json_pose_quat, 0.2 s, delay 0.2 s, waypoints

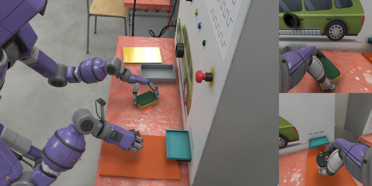R 581 -103 933, 32 52 -79, 85 -53 0, 46, tips 15 14 124, 21 74 126, 3 75 125, -13 67 122. L 631 200 843, 31 -49 -81, -93 -35 -15, 90, tips 15 8 124, 21 -98 125, 4 -97 125, -13 -93 121. Camera 594 -766 1772, 0 74 -68, 100 3 4
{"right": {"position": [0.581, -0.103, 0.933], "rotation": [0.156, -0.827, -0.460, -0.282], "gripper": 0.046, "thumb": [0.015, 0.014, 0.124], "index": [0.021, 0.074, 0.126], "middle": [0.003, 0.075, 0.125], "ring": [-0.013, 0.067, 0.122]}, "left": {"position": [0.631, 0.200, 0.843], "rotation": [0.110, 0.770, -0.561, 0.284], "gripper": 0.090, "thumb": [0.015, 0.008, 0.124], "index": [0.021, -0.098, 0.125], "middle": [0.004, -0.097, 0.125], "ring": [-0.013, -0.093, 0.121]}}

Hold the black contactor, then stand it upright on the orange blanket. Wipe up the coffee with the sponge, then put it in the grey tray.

{"right": {"position": [0.580, -0.103, 0.933], "rotation": [0.157, -0.827, -0.462, -0.280], "gripper": 0.032, "thumb": [0.017, 0.047, 0.116], "index": [0.020, 0.053, 0.120], "middle": [0.004, 0.064, 0.122], "ring": [-0.012, 0.065, 0.121]}, "left": {"position": [0.642, 0.269, 0.869], "rotation": [0.108, 0.777, -0.550, 0.287], "gripper": 0.085, "thumb": [0.015, 0.005, 0.125], "index": [0.021, -0.096, 0.126], "ring": [-0.012, -0.093, 0.121]}}
